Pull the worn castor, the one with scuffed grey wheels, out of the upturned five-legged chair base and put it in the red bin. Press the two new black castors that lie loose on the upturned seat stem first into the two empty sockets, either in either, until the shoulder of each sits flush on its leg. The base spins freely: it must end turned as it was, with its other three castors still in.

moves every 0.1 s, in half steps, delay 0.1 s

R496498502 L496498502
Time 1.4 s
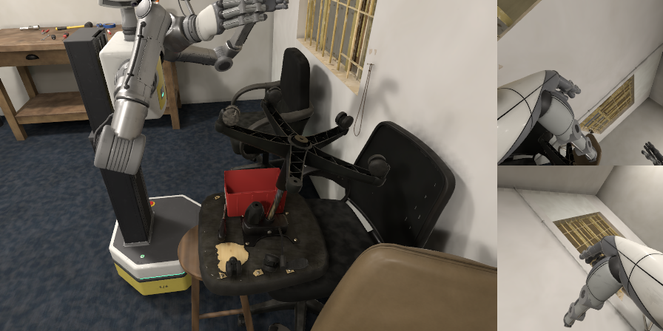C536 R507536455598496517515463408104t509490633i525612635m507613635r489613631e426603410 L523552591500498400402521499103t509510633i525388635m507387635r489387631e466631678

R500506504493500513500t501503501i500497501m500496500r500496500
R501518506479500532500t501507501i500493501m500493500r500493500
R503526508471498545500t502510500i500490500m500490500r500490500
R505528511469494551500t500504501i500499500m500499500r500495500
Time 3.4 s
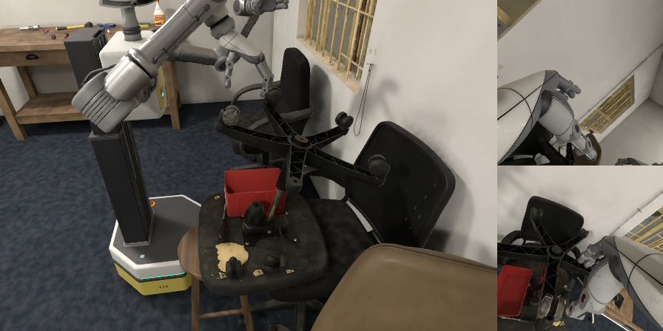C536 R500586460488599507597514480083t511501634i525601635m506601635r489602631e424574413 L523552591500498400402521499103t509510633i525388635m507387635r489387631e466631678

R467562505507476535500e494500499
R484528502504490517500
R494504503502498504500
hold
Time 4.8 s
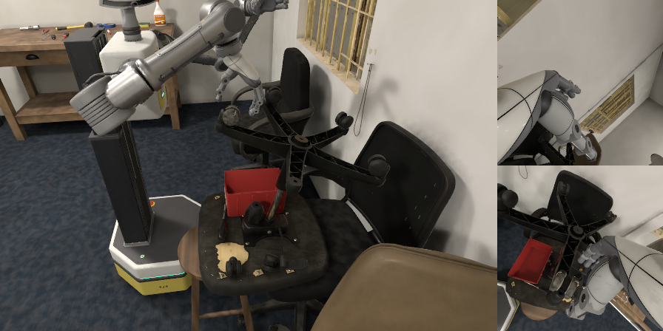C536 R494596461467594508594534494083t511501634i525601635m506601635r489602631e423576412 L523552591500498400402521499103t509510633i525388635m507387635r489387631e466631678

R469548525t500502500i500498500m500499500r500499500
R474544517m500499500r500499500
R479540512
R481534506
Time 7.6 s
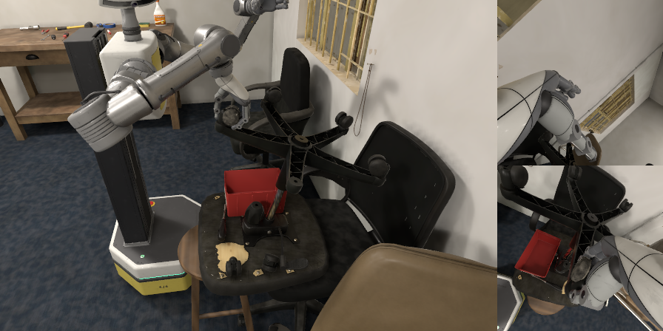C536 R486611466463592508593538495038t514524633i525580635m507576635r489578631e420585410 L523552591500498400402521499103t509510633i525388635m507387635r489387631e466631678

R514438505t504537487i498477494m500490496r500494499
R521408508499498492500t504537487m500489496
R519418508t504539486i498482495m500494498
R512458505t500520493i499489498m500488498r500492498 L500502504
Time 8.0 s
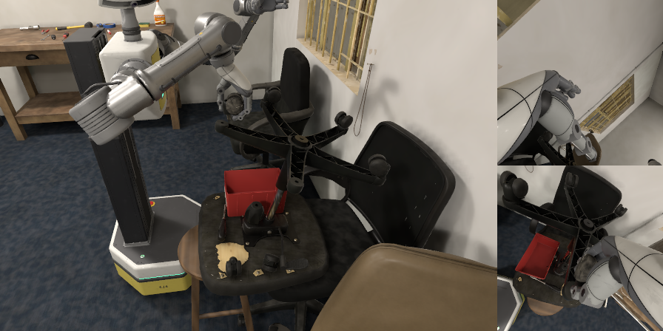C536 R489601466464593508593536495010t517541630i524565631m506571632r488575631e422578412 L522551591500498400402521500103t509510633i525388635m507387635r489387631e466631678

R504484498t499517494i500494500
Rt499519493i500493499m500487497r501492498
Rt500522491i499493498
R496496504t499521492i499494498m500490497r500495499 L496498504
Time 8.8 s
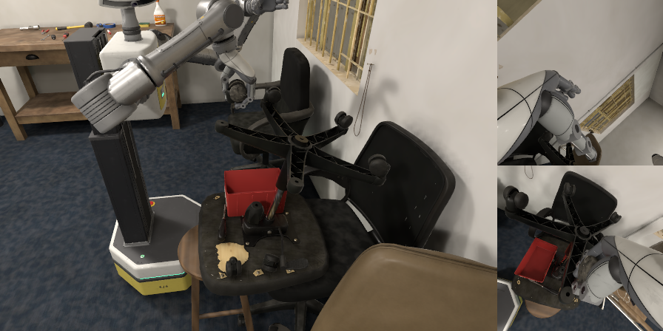C536 R491596466465594507594535496010t517539631i524562632m507568633r488570630e424575413 L523552591500498400402521499103t509510633i525388635m507387635r489387631e466631678

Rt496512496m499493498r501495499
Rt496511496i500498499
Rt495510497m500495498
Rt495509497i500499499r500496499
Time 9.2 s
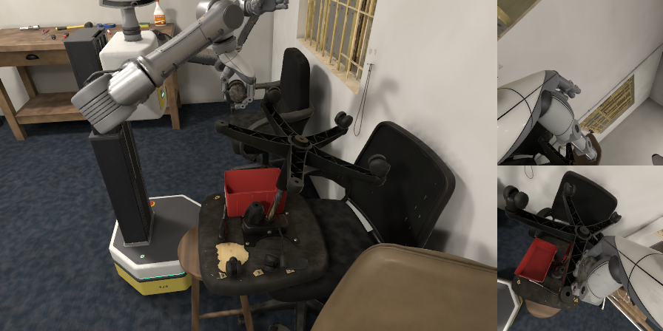C536 R491596466465594507594535496011t517537632i524563633m506567633r489570630e424575413 L523552591500498400402521500103t509510633i525388635m507387635r489387631e466631678

R491498525507492495500t495508498m500496499
R479496570518476482500t495511497i500497500m500493498 L496498502
R468506597525468474500t495513496i500496499m500492498
R462530593523470474500t495513496e485548486
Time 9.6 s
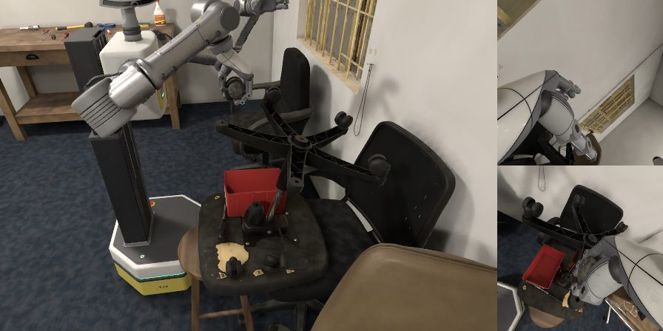C536 R489596476472595511596527508011t516537632i524563633m506567633r488570630e423577412 L523552591500498400402521500103t509510633i525388635m507387635r489387631e466631678

R461562568518476482500t494512497m500493498e479562486
R460594540509484489500t494510497i499499500m500494498e473578485
R462614522505492494500t494509498i500500501r501497500e469584489
R460620516502494496500t494508498i500500501m500495498e463582492
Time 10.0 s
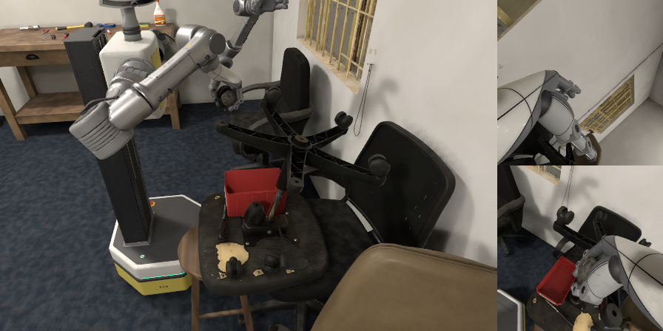C536 R482612488481597517596514525011t516536632i524562633m506566634r488570630e419590409 L522552591500498400402521500103t509510633i525388635m507387635r489387631e466631678

R462620516500494496500t495507498m500496498e458578496
R466618515498494496500t495506498i499500500m500497499r500499500e458568500
R476616516497494494500t496504499i500501500m500498499
R490612517497494492500t496503499i500502500m500499500
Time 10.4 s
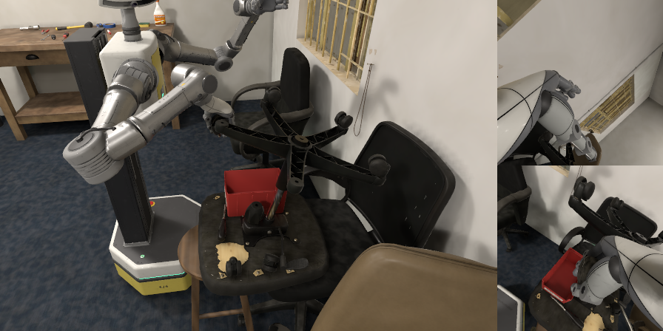C536 R475638491483597516595512529013t516535633i524564634m506565633r489571631e411607408 L522552591500498400402521500103t509510633i525388635m507387635r489387631e466631678

R504610519497492488500t496503499i500501500r500497499
R520606520496492483500t496504499i500499500
R534602522492490481500t496505499i500498500r501497499
R550598523490490477500t496506499e534568518
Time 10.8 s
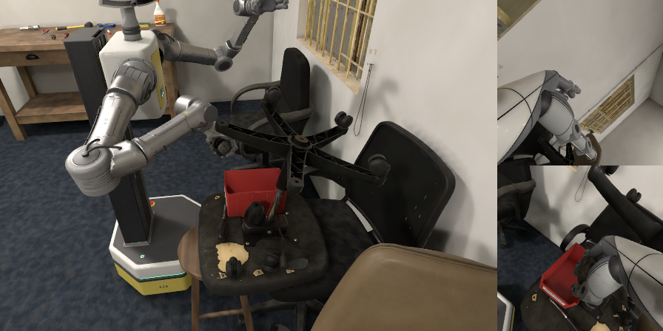C536 R478661495491599512594504534014t516535633i524565634m506565634r488570631e407617410 L522552591500498400402521499103t509510633i525388635m507387635r489387631e466631678

R564596525490488475500t496506499m500498499e534590526
R500500502500500498500t496505499r500498500
Rt496505499 L498498502
Rt496506499
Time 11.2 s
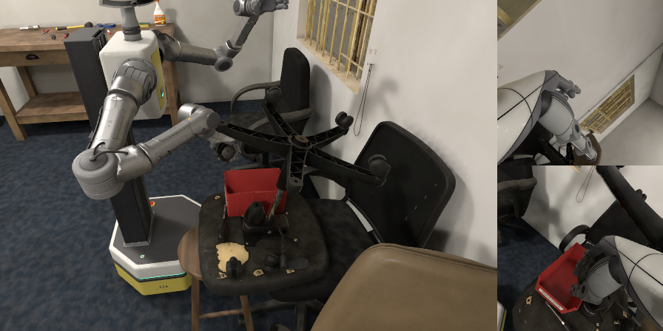C536 R480666496494599511593502536014t516535633i525565634m506565634r489571631e409621410 L523552591500498400402521499103t509510633i525388635m507387635r489387631e466631678

Rt496506499
Rt496506498r500497499
Rt497503498i500500501m500499500r500499500
Rt497502499i500501500
Rt497501500i500501500m500501501
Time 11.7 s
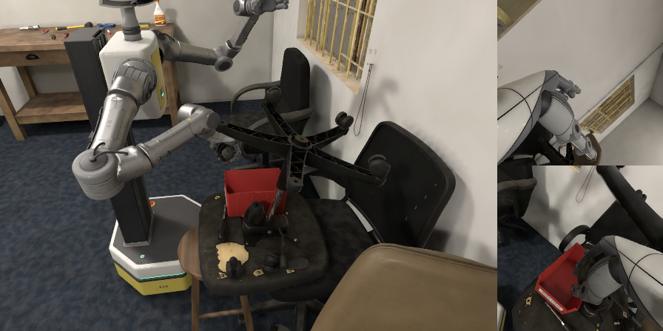C536 R480666496494599511593501536014t516534633i525566635m506565634r489571631e409621410 L523552591500498400402521499103t509510633i525388635m507387635r489387631e466631678

Rt498500500i500501500
Rt498501500r500497499
Rt498501500r500499500
R498498502
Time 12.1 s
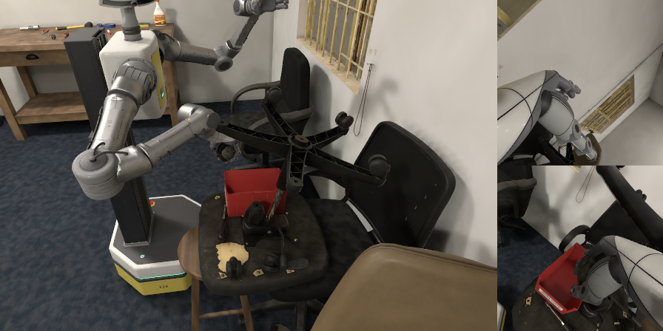C536 R480666496494599511593501536017t516533634i525567635m506566634r488571631e409621410 L523552591500498400402521499103t509510633i525388635m507387635r489387631e466631678

Ri500501500
Rt500501500m500501501
hold
Rt499500500
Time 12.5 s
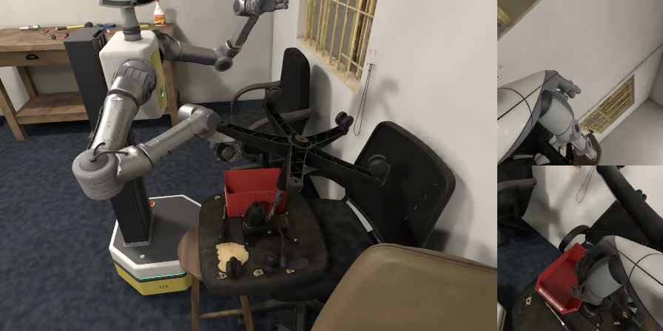C536 R480666496494599511593501536018t516532634i525568635m506566635r488571632e409621410 L523552591500498400402521499103t509510633i525388635m507387635r489387631e466631678

Ri500501500
hold
hold
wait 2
R500486496503504492500
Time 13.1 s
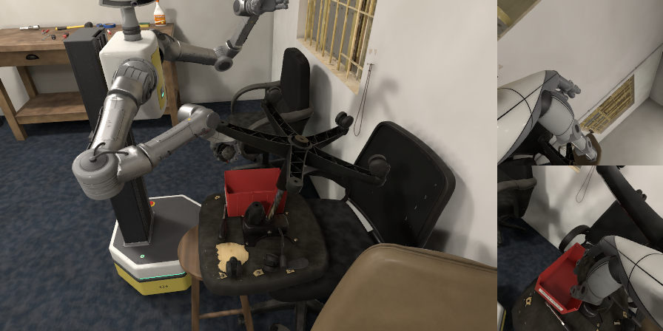C536 R480666496494599511593501536020t515532634i525569635m506567635r488571632e409621410 L523552591500498400402521499103t509510633i525388635m507387635r489387631e466631678

R503478488508508485500
R501474486512510483500
R501476486512510481500
R503482490512510481500
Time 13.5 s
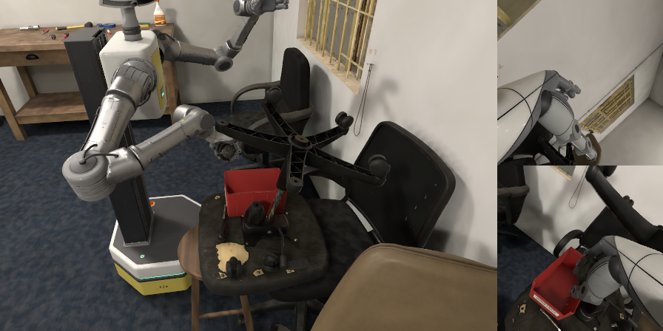C536 R481662494503599516595492531020t515532634i525569635m506567635r488571632e401623411 L523552591500498400402521500103t509510633i525388635m507387635r489387631e466631678

R505490494512506481500
R507512509510500481500
R510536521508492479500e474532515
R511556533504486476500e493510505
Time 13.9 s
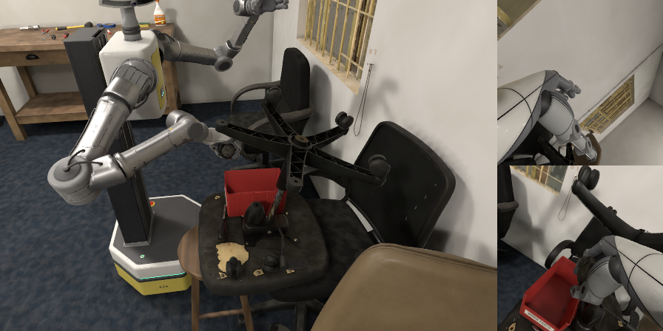C536 R483661493517596524594477526020t515532634i525569635m506567635r488571632e389631415 L522552591500498400402521500103t509510633i525388635m507387635r489387631e466631678

R512566537500484476500e514502499
R518570538496484481500
R529570535489486489500
R545570529478490500500
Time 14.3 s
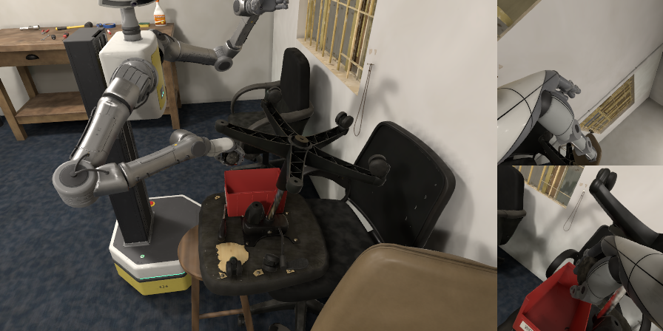C536 R487675501529592527586463535020t515531634i525569635m506567635r488571632e390634416 L522552591500498400402521499103t509510633i525388635m507387635r489387631e466631678

R556570522469494507500
R558568518465498511500e612552525
R553568513469500513500e606538525
R539568508477500510500e578524522
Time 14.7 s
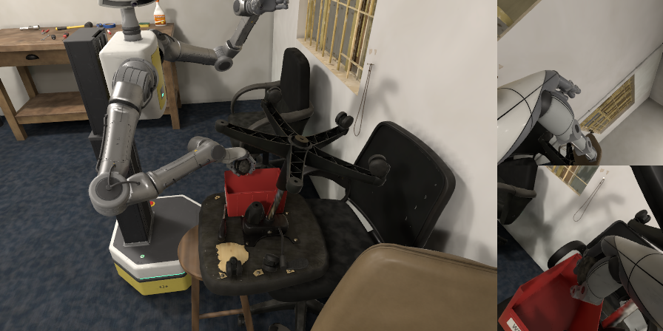C536 R498690505525596510585473546020t515531634i525569635m506567635r488571632e409647421 L523552591500498400402521499103t509510633i525388635m507387635r489387631e466631678

R524570504487500505500e551512513
R512570501e523514512
R508570501
R508570501500500500500
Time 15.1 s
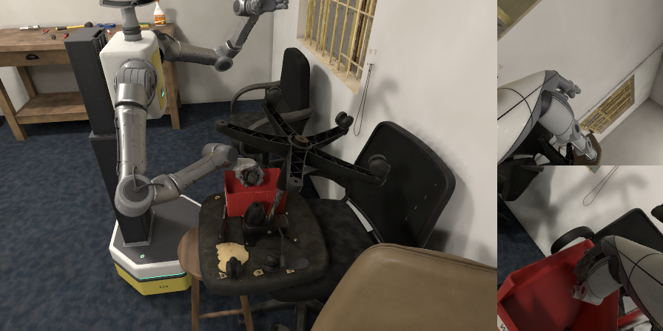C536 R504706505520598499586483548020t515531634i525569635m506567635r488571632e420651424 L523552591500498400402521499103t509510633i525388635m507387635r489387631e466631678

R506566501
R504540500
R500512500
hold
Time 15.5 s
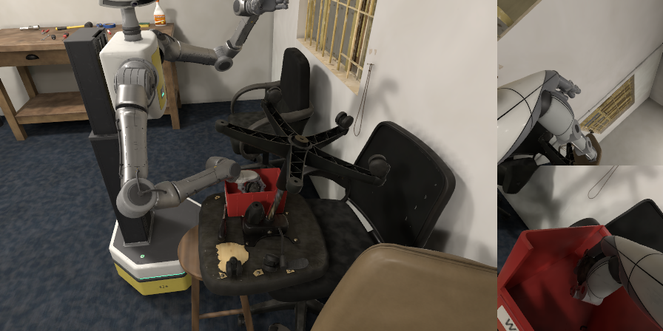C536 R506719505520598499586483548020t515531634i525569635m506567635r488571632e420656427 L523552591500498400402521499103t509510633i525388635m507387635r489387631e466631678

hold
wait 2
R500498500
hold
hold
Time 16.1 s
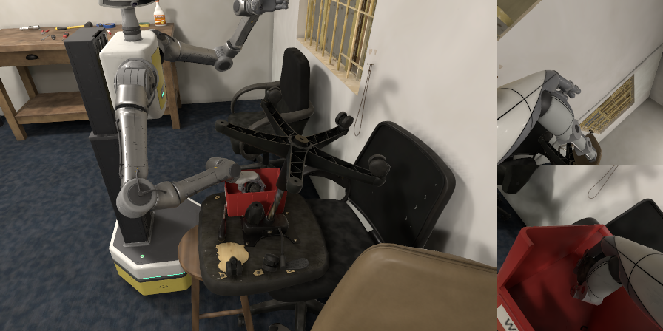C536 R506719505520598499586483548020t515531634i525569635m506567635r488571632e419656427 L523552591500498400402521499103t509510633i525388635m507387635r489387631e466631678

R498496500
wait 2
Rt500499500i500502501m500502500r500501500
Rt498490500i500511501m500512500r500507500
R498496500t497481500i500520501m500517500r500513500
